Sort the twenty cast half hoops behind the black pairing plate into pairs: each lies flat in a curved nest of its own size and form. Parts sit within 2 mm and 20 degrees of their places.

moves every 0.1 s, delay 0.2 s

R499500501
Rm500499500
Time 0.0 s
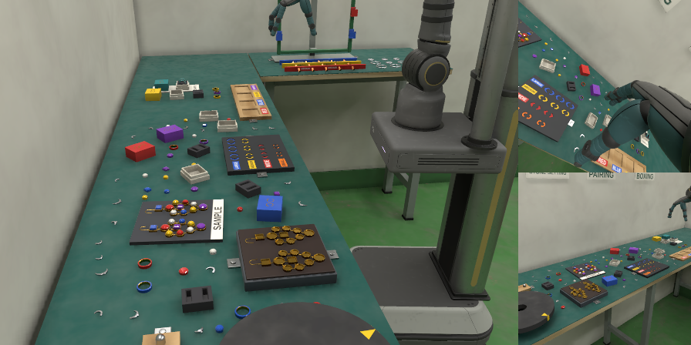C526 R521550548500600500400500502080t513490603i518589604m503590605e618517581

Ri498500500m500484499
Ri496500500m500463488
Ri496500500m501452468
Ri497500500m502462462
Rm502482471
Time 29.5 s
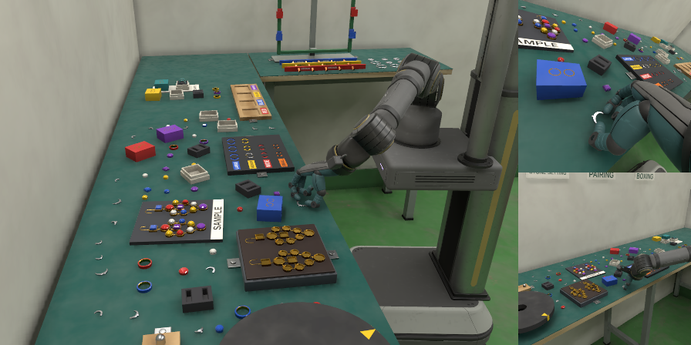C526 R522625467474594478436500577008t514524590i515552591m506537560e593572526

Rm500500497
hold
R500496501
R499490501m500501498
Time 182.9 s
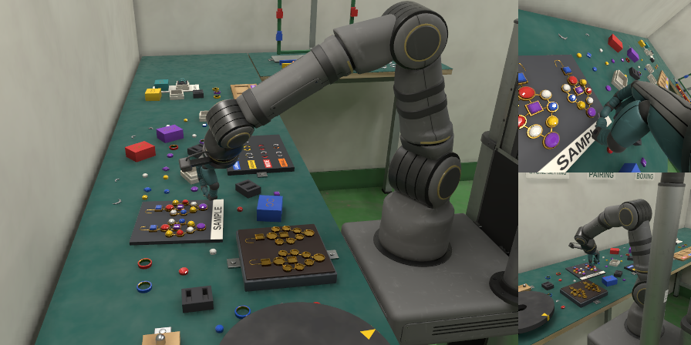C526 R476613457500600500463500593000t514531590i516546592m505538554e558533438

R531499584500510500500
R534500582501510500500
R537503579501510500500
R539509575501510500500
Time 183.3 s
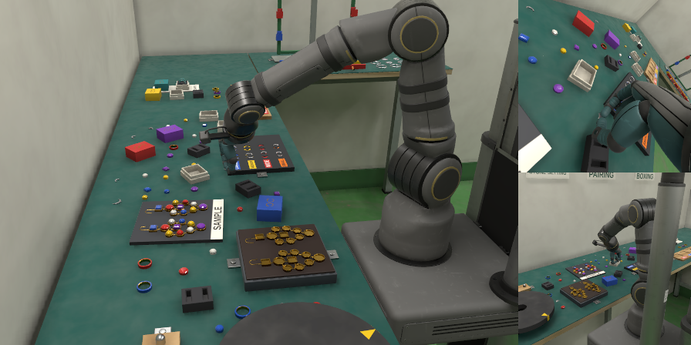C526 R484613486499600499474500597000t514531590i516546592m505538554e562531445

R538515568500509500500
R536520559500509500500
R530519546500507500500
R522516532501505500500t502503499
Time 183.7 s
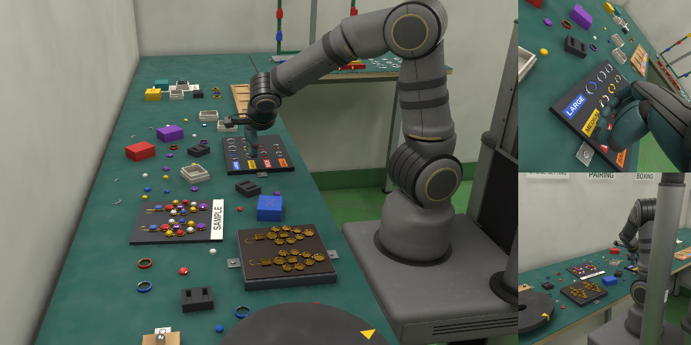C526 R497616510499600500485500599000t514531590i516546592m505538554e563531448

R513509518
hold
R501501503
Rt499503498
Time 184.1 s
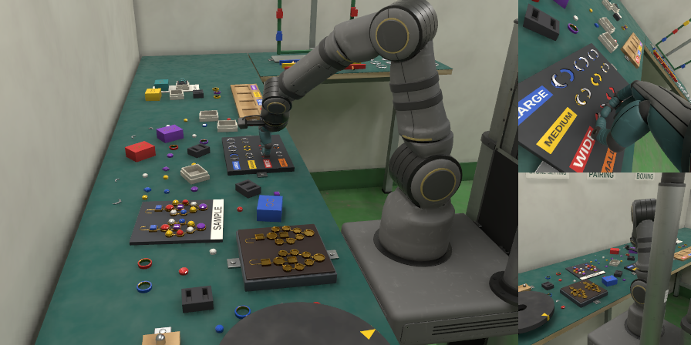C526 R504621520499600500490500600000t515530591i516545591m505538554e559532450

Ri500498500
Rt499502499
hold
Rt500502499
Rt500503499i500498499
R500495500t500501500i500500499m500500501
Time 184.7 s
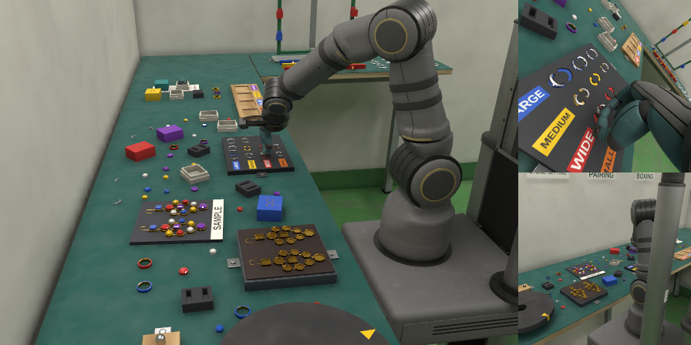C526 R504621521499600500490499600000t515533589i516543591m505537554e558532450

R500488500t500496501i499506501m500499504
R501475499500503500500t500491501i499512501m500498505
R503463497500508500500t499490501i498512501m500499506
R506455493500516500500
R511453489499524499500t500496500m500501504
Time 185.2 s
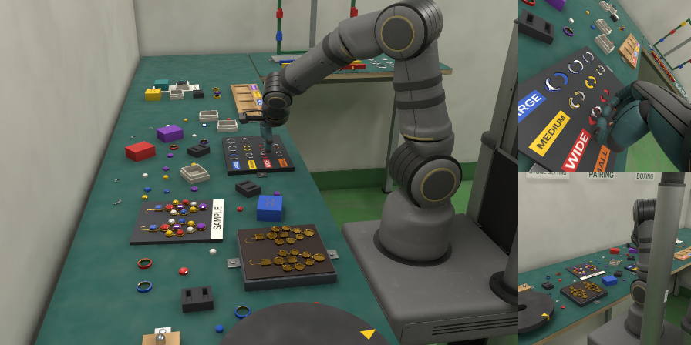C526 R504617521499600501492499600002t515528590i515550591m505536558e561532450

R511457488499525499500
R510463489499522499500
R506472493500515499500
R503480496
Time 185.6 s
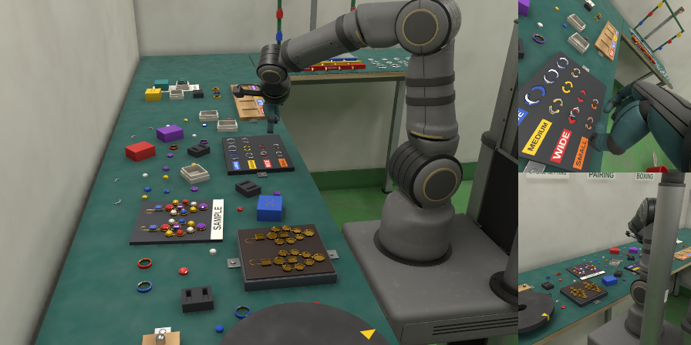C526 R507602518500600500515500599010t515523590i514556592m505537562e568530451

R501489499
hold
R500498500
hold
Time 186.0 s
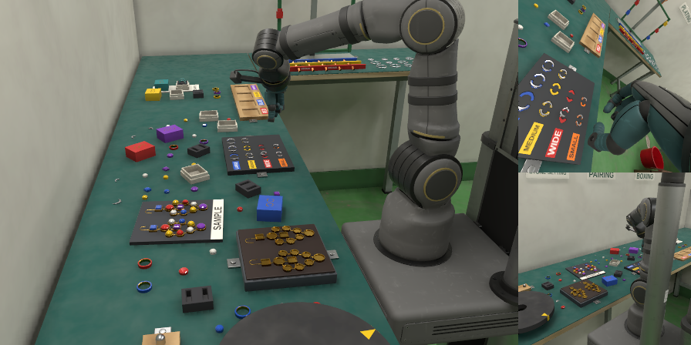C526 R509596516500600500525500597011t515523590i514556592m505537562e570530451

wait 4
R499500500
hold
hold
R497505502500504500500t500503500i500496500
R494512504500509500500t500502500i501498499m500500499
R489524509500517500500i500498500m499500500
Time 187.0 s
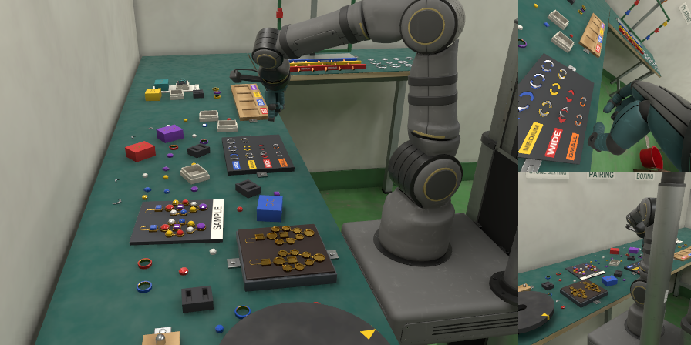C526 R509595516500600500525500597011t515523590i514556592m505537562e570530451

R486535512500522500500i500499500m499500500
R486546512500522501500t500502499i500497499m500500498
R489550510500518501500t500499500i500499500m501500500
R494545506t500501499i500497499
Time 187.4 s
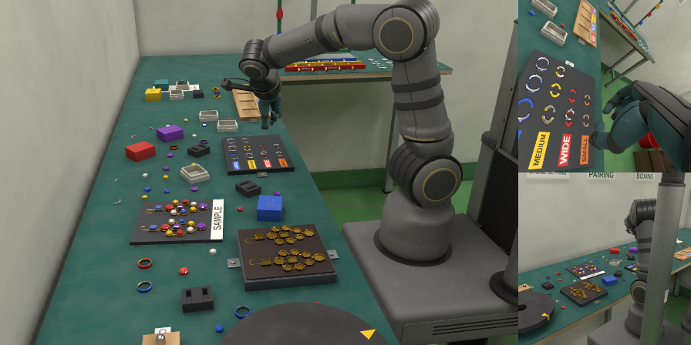C526 R506603519500600500542500591007t515525590i515554592m505537562e559532449

R497535503500505500500t500501501i500500501m500500502
R499521501t500501500i500499500m500500501
Rt500501501i500501501
Ri500501500
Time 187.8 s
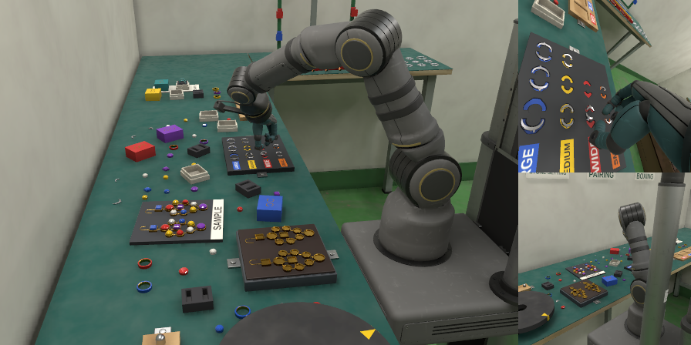C526 R503617521500600500553500585005t515526590i515552591m506536562e545538448

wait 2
R499500501
R497502501
R496504502
R496505502500501500500
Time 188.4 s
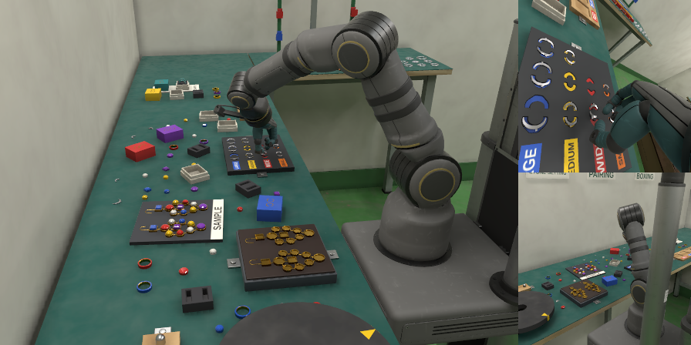C526 R503619521500600500553500585005t515527591i515553592m506536562e543539448

R496505502
R497505502
R498505502
R499505501
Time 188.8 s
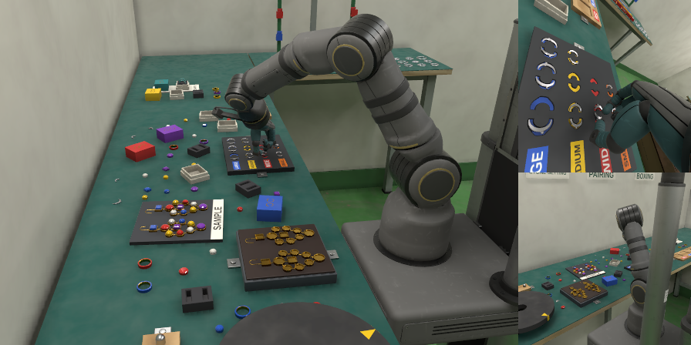C526 R502621521500600500554500584005t515527591i515553592m506536562e541540448

R499505501
R499506500
R499505500
R500504500
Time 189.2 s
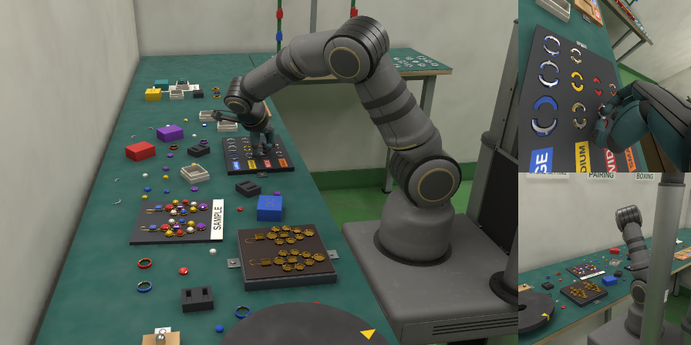C526 R502622522500600500554500584005t515527591i515553592m506536562e540540449

R500500500
hold
Rt500499500
hold
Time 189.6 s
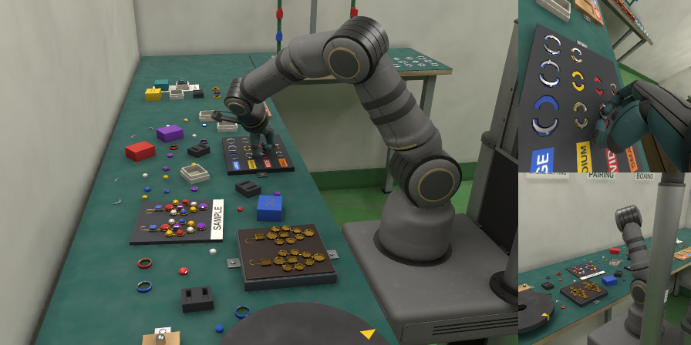C526 R502623522500600500554500584005t515527590i515552591m506536562e540541449

Ri500500501
Ri499500501
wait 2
Rt500505500i500495500
hold
Ri501495500
Rt500503500i501495500
Rt500502500i501496500
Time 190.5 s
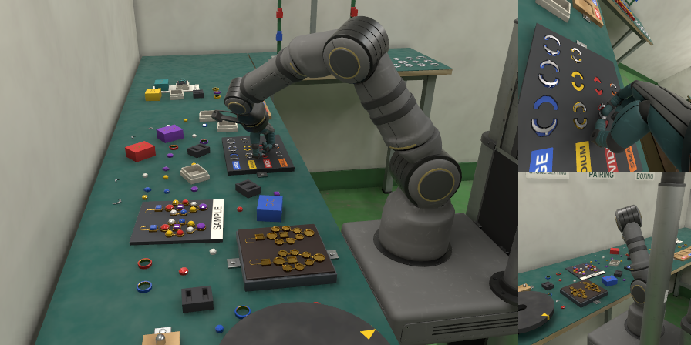C526 R502622522500600500554500584001t515529590i515549591m506536562e540541449

Rt500498500i499500500
Rt500501499i500499499m500500499
Rt500502498i500498498m500500497
Rt501504498i501496498
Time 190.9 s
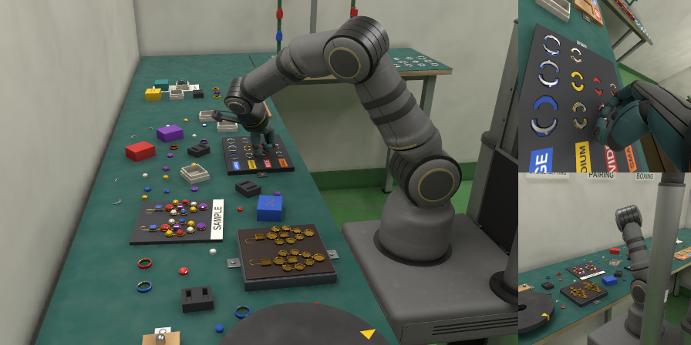C526 R502622522500600500554500584000t515530591i516546592m506536562e540541449

Rm500500497
Ri500497499m500500497
hold
Rm500500497
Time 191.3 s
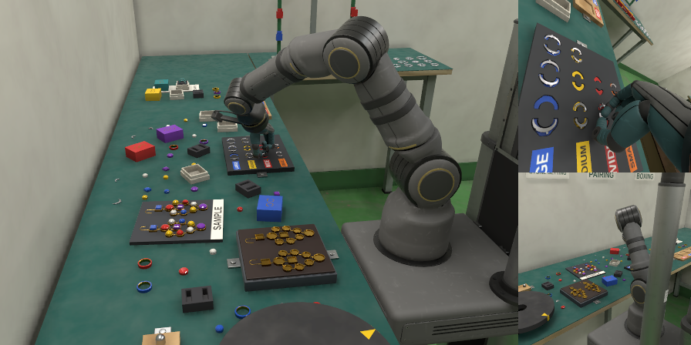C526 R502623522500600500554500584000t515531590i516545591m506537559e540541449

hold
R499500500500499500500
R500499500500495500500m500501498
R501497499500488500500
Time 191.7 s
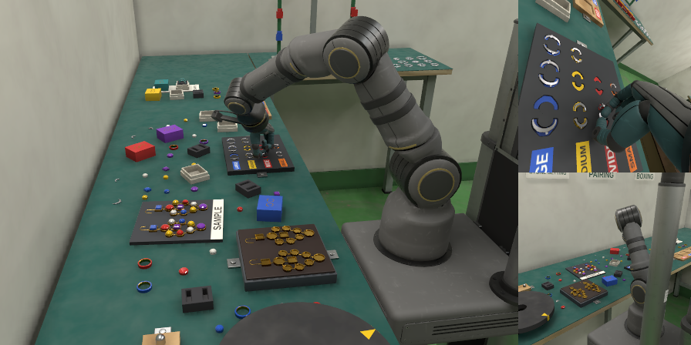C526 R502623522500600500554500584000t515531590i516545591m506537556e540541449

R502495499500478500500
R503494498500469500500
R503496497500463500500
R503499497500461500500
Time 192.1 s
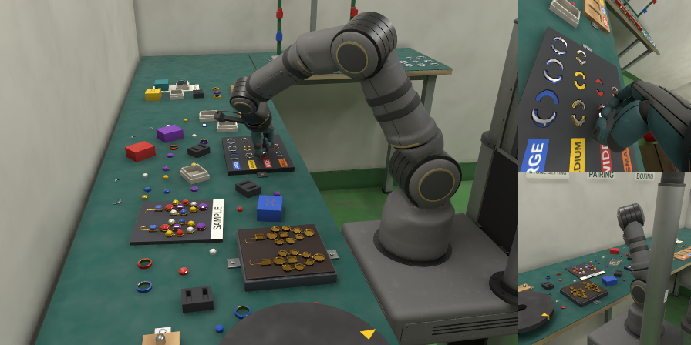C526 R502622522500600500541500591000t515531590i516545591m506538554e543539448

R503501497500467500500
R502502498500475500500
R501501499500485500500
hold
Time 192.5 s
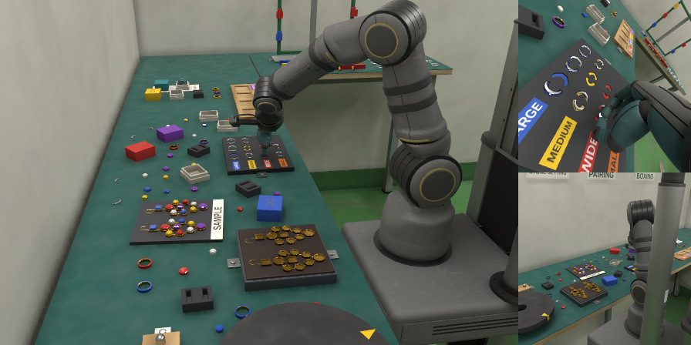C526 R503621521500600500501500600000t515531590i516545591m506538554e554534449

R500500500
hold
hold
R500500500500499500500
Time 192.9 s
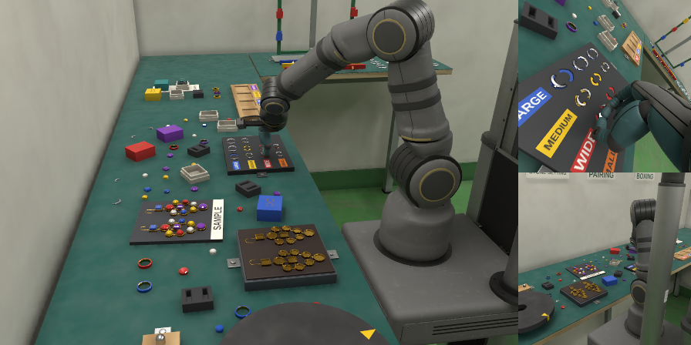C526 R503621521500600500492500600000t515531590i516545591m506538554e557533450

R500500501500496500500
R500501501500495500500
R500502501500496500500
hold
hold
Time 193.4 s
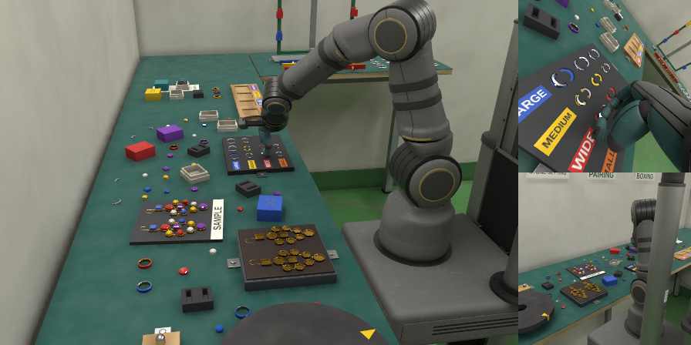C526 R504621521500600500488500599000t515531590i516545591m506538554e558532450

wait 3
R499500499
hold
Ri500499500
Rt500501500
Rt500499500i500501500
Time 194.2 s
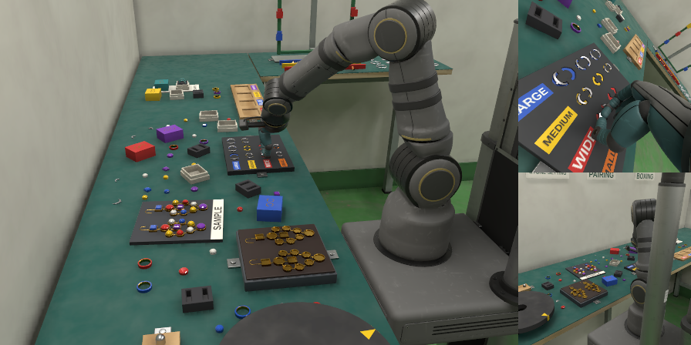C526 R504622521500600500487500599000t515531590i516545591m506538554e558532450

Rt500498500i500501500
Rt500497500i500502500
Rt500496500i499505500m500500501
Rt500497500i499506500m500499504
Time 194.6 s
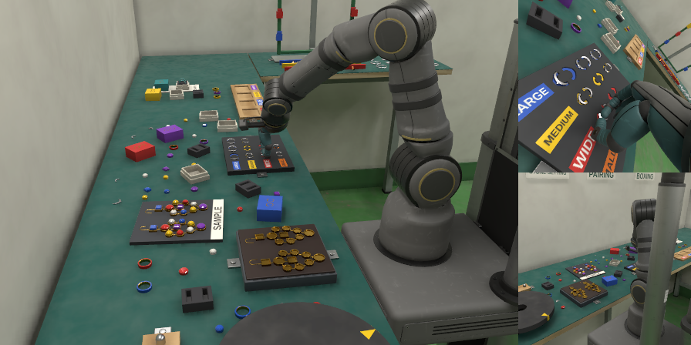C526 R504622520500600500487500599000t515530590i516545591m506538554e558532450

Rm500499506
Rm500499506
hold
Rm499500502
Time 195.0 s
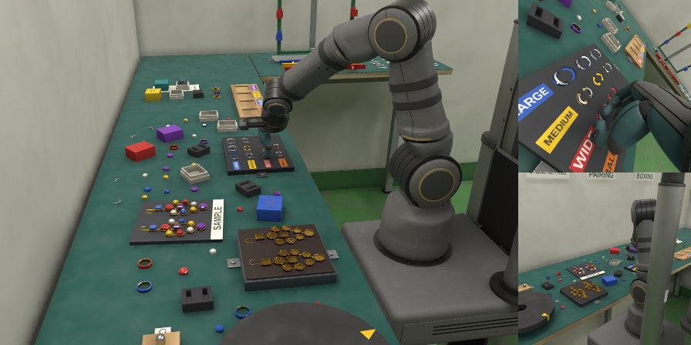C526 R504622520500600500487500599005t515526590i515551591m506537558e558532450

Rm499500501
Rm500500501
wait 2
R500500500500503500500
R500500500500510500500
R500499500500516500500
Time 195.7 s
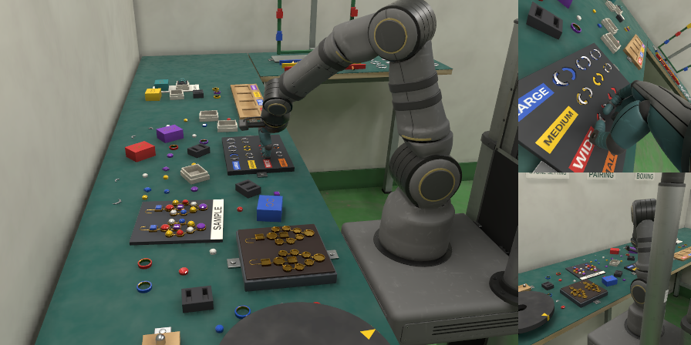C526 R504622520500600500487500599005t515526590i515552591m506536562e558532450

R500499500500519500500
R500499500500518500500
R500499500500516499500
R500499500500512499500
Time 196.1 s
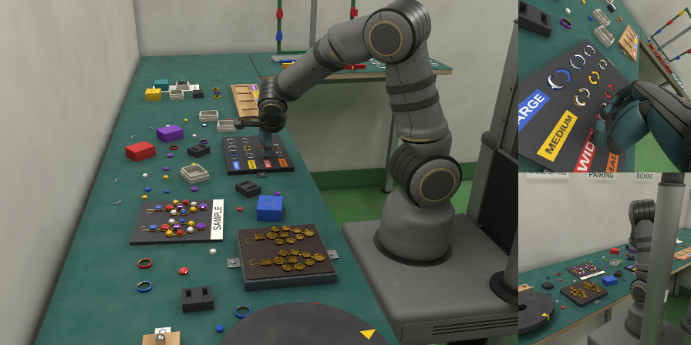C526 R504622520500600500501500600005t515526590i515552591m506536562e555533449

R499499500500509500500
R500500500500505500500
R500502500500503500500
R500504501
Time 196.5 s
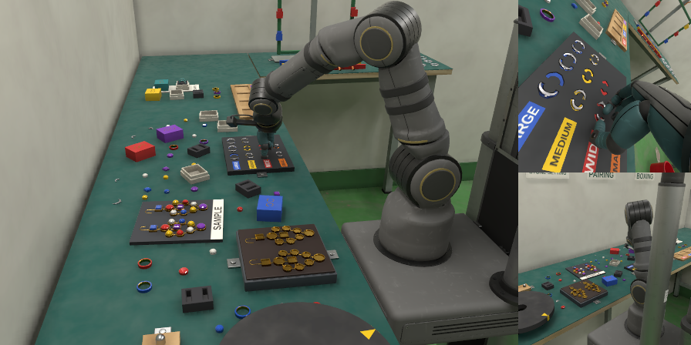C526 R504622520500600500516500599005t515526590i515552591m506536562e552534449

R499506501
R499505500
R500500500i500501501
hold
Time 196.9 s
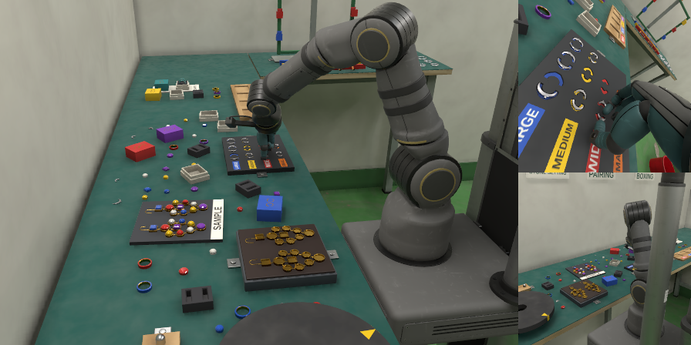C526 R504623521500600500519500598005t515526590i515552591m506536562e550535448

Rt500500501
hold
hold
Ri499501501
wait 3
Rt500505500i501496501
R499501500
Ri500501500
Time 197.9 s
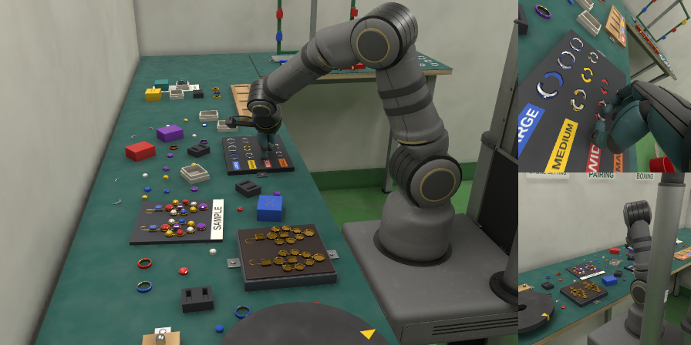C526 R504622521500600500519500598005t515526591i515552591m506536562e551535448

Rt500503500i500501500
Rt500499499i500497499
R499501500t500501498i500494498m500500498
Ri501494498m500500497
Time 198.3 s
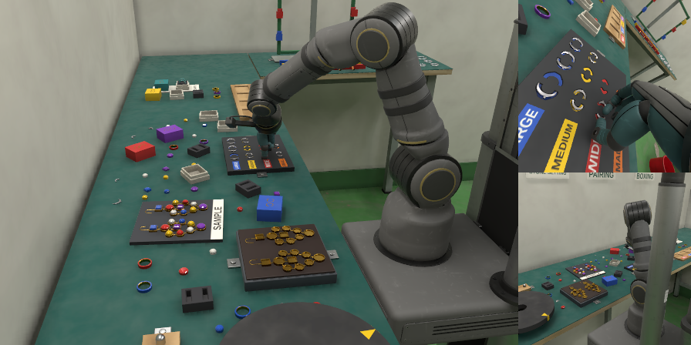C526 R504622521500600500519500598001t515531591i515552592m506536562e551535448

hold
Rt501502499m500500497
Rt500502500i500498500m500500497
Rt500502499
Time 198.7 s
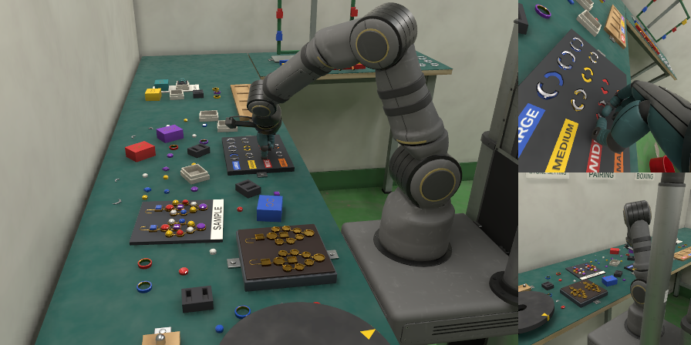C526 R504623521500600500519500598000t515530589i516547590m506536559e550535448

Rt500501500m500500498
Rm500501499
hold
Rt500502499
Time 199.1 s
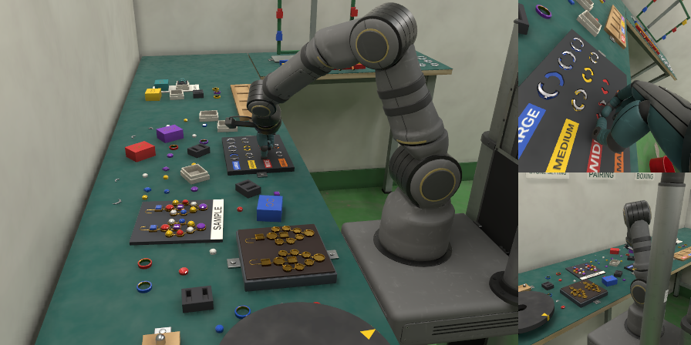C526 R504623521500600500519500598000t515531590i516546591m506536556e550535448

Rm500500501
hold
hold
R500499500500497500500
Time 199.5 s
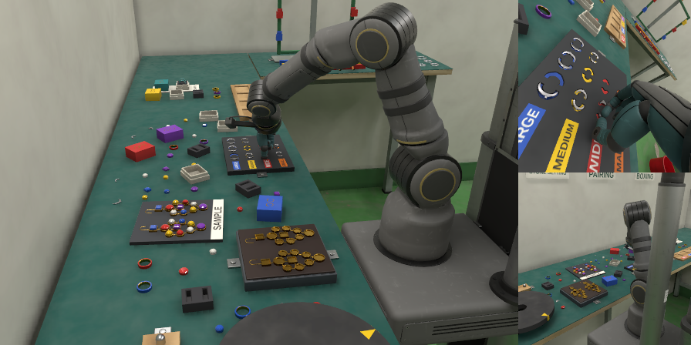C526 R504623521500600500519500598000t515531590i516546591m506537557e550535448

R500497500500493500500
R500496500500486500500
R500495500500481500500
R500497500500481500500
R500498501500484500500t500501500
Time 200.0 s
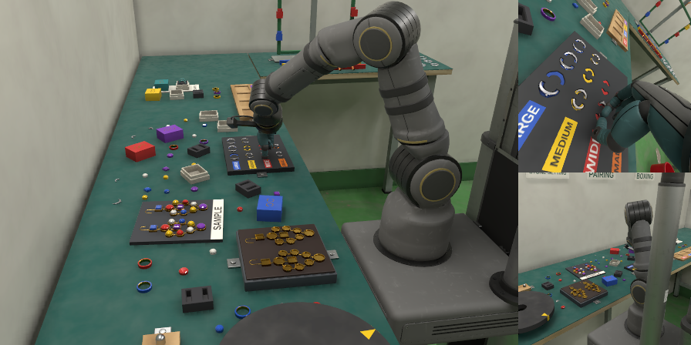C526 R504622521500600500513500599000t515531590i516546591m506537557e552534449

hold
hold
hold
hold
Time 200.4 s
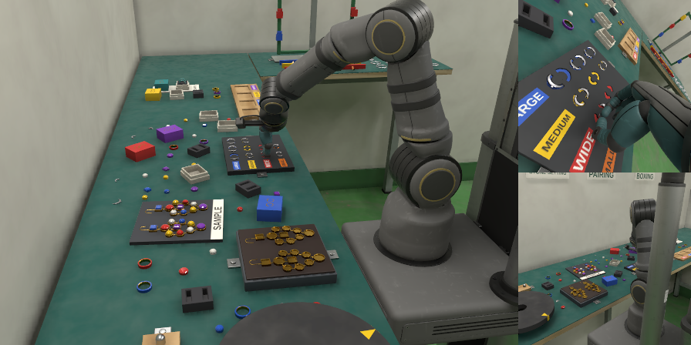C526 R504621521500600500494500600000t515531590i516546591m506537557e557533450

R500500500500499500500
R499501500500497500500
R499501500500494500500
R499502500t500502499i500498499
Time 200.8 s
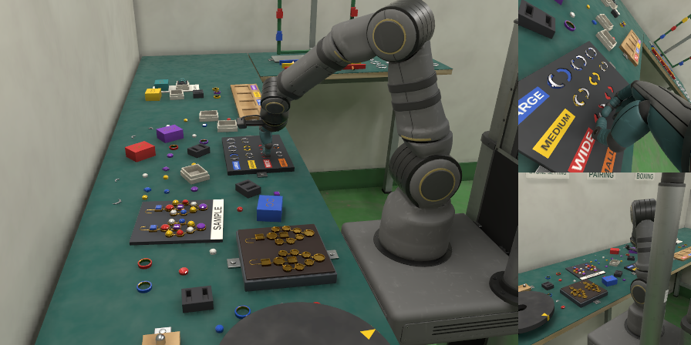C526 R504621521500600500493500600000t515531590i516546591m506537557e557533450

hold
hold
R500501500
hold
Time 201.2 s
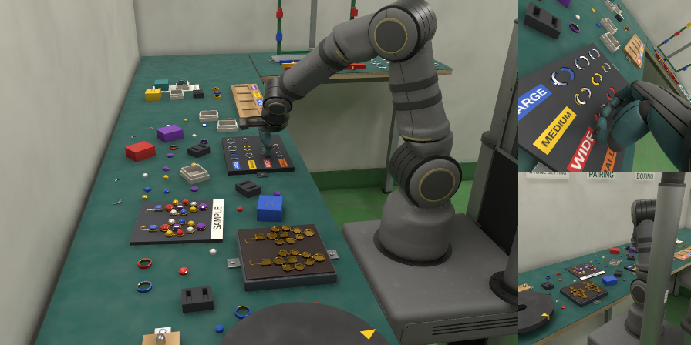C526 R504622521500600500488500599000t515531590i516546591m506537557e558532450

hold
Rm500500499
hold
R499500499
R498500499
Ri500497499
Rt500503499
Rt500501499i500499499
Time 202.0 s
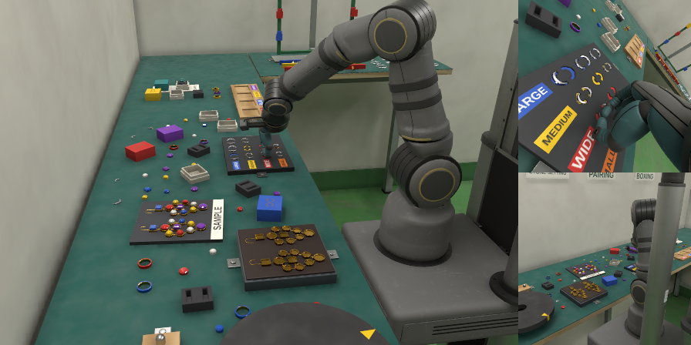C526 R504622521500600500487500599000t515531590i516546591m506537556e558532450

Rt500500499i500500499
Rt500499500i500501500
Rt500498500i500502500
Rt500497500i499503500
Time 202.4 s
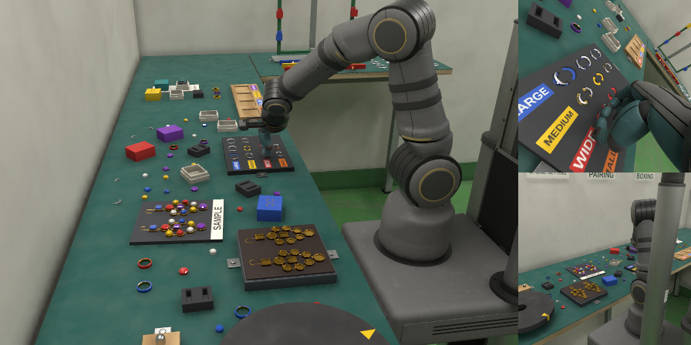C526 R504622520500600500487500599000t514531590i516546591m506537556e558532450

Rt500497500i499505500m500500503
Rt500497501i499504501m500500505
hold
Rm499500504
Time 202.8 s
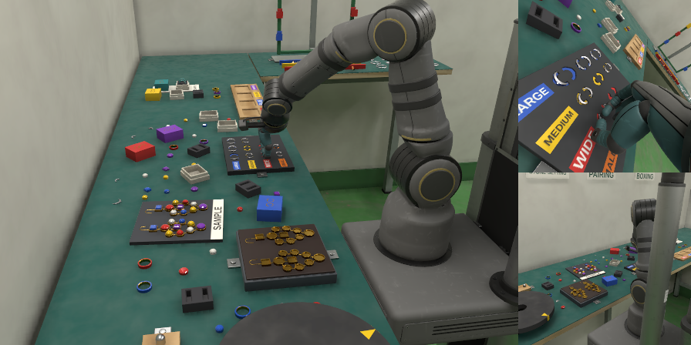C526 R504622520500600500487500599002t514528590i515549591m506537556e558532450

Ri500501500
hold
Rm500500501
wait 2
R500497500
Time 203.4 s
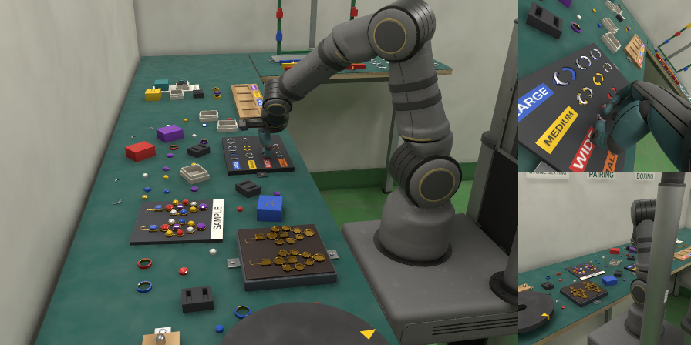C526 R504622520500600500487500599006t514526591i515553591m505537562e558532450

R500495500
R500493500
R500493500
hold
R499497500
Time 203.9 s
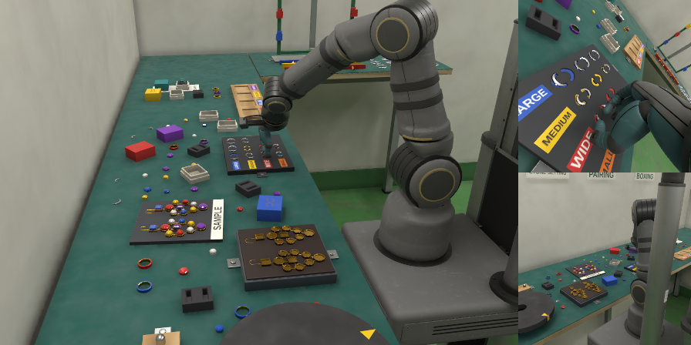C526 R504621520500600500487500599006t514526591i515553591m505537562e559532450

hold
hold
hold
B500499500
B500492500
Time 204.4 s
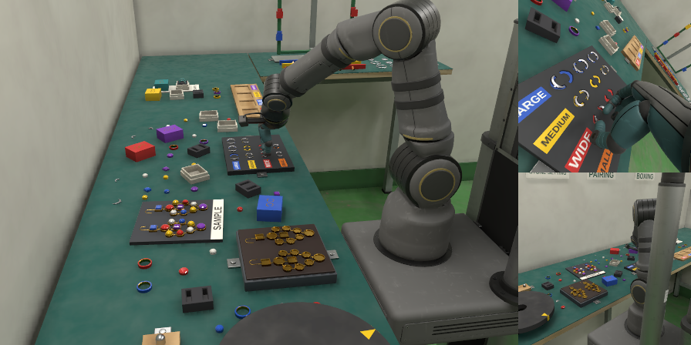C526 R504620520500600500487500599006t514526591i515553591m505537562e560532450

B500478500
B500462499
B501449499
B501442499
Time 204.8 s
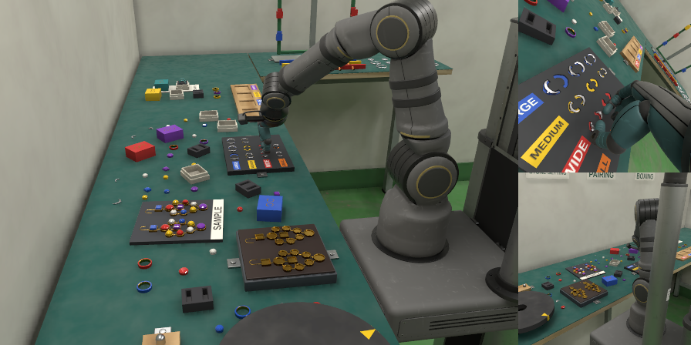C526 R503619525500600500487500599006t514526591i515553591m505537562e559532454

B501440499
B500444498
B500453499
B500467499
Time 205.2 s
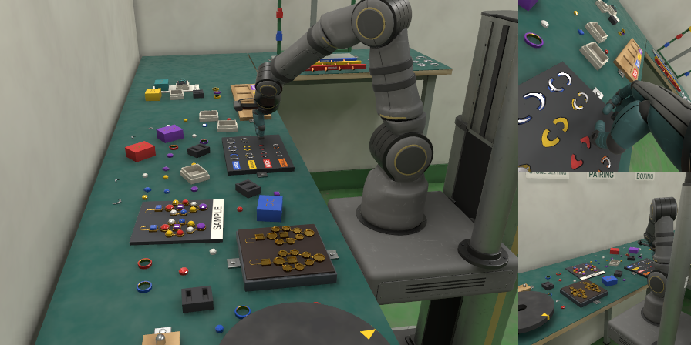C526 R499620550500600500488500599006t514526591i515553591m505537562e556532476

B500483500
hold
hold
hold
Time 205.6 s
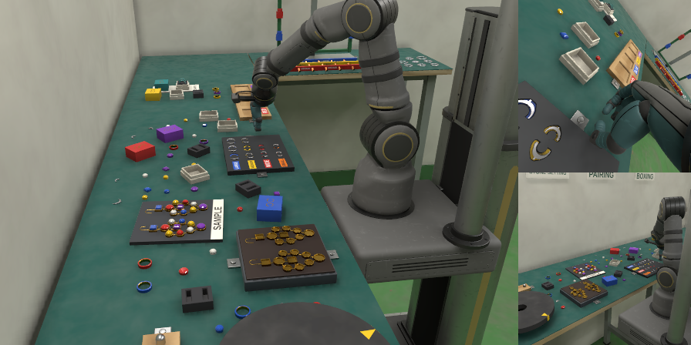C526 R498620562500600500488500599006t514526591i515553591m505537562e554532491

hold
R493496495500498500500
R486491488500496500500
R474485476500492500500
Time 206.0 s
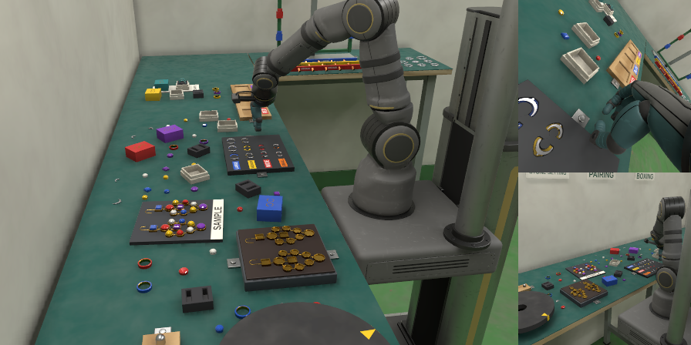C526 R498620561500600500488500599006t514526591i515553591m505537562e554532491

R465481465500488500500
R456481453500484500500
R452484444500482500500
R452490437500481500500
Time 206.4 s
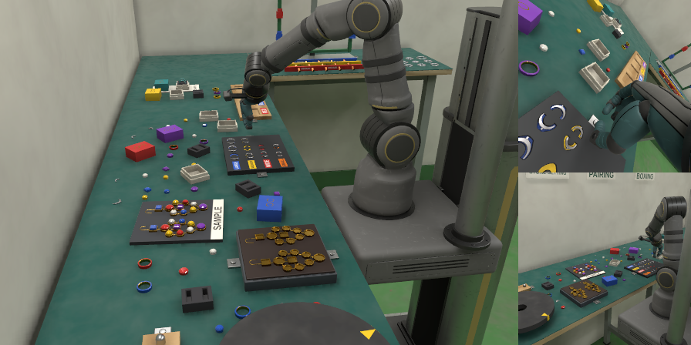C526 R490615553500600500479500598006t514526591i515553591m505537562e555532490

R454495432500480500500
R458498429500480500500
R463500426499480500500
R468500423499480500500
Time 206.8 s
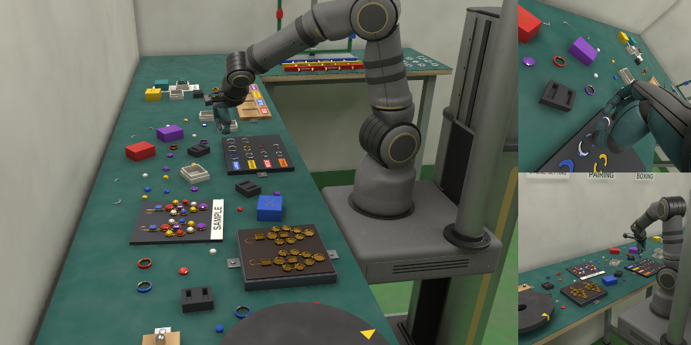C526 R474612533500600501458500591006t514526591i515553591m505537562e555531487

R473500421499480500500
R478500419500480500500
R483500418500481500500
R488500417500481500500
